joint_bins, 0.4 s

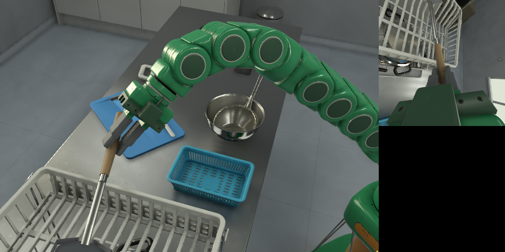R joints 18 17 1 1 22 26 -90, 914 -179 1368, 77 13 -62, 62 -31 72, 19. Camera 1016 340 1894, -33 -65 -68, -90 44 2

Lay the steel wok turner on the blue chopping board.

129 127 128 129 127 127 129 1
